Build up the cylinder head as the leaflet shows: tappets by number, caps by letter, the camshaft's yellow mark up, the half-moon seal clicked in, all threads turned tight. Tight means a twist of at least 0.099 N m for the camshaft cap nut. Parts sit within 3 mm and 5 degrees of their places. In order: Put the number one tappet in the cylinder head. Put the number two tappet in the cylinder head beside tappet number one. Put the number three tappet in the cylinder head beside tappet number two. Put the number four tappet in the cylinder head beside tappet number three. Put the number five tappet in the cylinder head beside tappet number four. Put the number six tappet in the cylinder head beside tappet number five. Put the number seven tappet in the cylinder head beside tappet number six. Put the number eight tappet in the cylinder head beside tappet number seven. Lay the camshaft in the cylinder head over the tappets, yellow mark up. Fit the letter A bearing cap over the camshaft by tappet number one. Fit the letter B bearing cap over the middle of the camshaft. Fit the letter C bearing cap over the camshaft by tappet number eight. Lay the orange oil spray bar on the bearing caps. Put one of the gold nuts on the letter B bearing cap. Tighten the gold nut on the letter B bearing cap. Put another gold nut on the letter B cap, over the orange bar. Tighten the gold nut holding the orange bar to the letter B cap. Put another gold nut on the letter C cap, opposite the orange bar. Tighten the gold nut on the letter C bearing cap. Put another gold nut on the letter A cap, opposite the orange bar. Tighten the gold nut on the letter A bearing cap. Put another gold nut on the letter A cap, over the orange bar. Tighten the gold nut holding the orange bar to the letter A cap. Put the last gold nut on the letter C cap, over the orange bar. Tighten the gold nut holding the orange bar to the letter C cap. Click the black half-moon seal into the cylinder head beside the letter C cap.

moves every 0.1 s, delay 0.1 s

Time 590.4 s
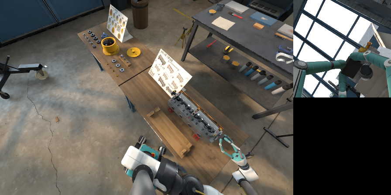C563 R634700270445463574477593530020t500502695i520512701m480513701e629659173

B498498499
hold
hold
R498498500
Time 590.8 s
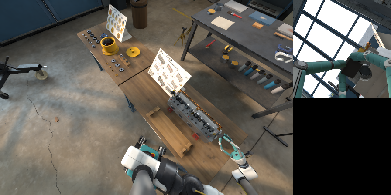C563 R634701272445463574477593530020t500502695i520512701m480513701e629659174

hold
hold
hold
R499503500500499500500
R500508501
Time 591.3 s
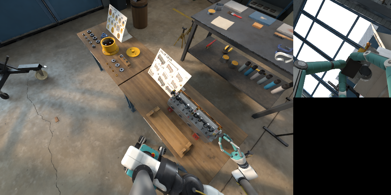C563 R634701272445463575477593530020t500502695i520512701m480513701e629659174

R500511501501499500500
R500510500
R498506500
R498503500
